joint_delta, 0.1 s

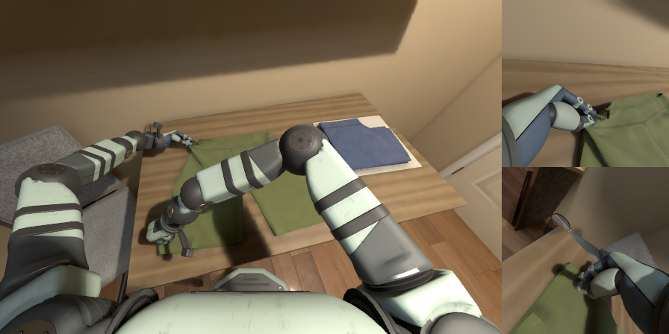R joints 99 -19 70 95 30 4 -73, 263 248 825, 0 0 -100, -13 99 0, 0, tips 11 34 104, 17 40 105, 3 41 105, -10 42 102. L joints 86 43 53 54 -5 -34 -1, 654 252 826, -1 -88 -47, -93 -17 33, 0, tips 9 -33 105, 18 -40 105, 3 -43 107, -10 -38 102. Torso joints 680. Base. Head 0 55. Camera 127 3 1403, 57 0 -82, 0 -100 0

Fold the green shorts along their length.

R500504498504499501499500t502504499i501499500m500500500r500500500 L500498500501500502501500t508467482i497520490m501513493r500499501 B500501500
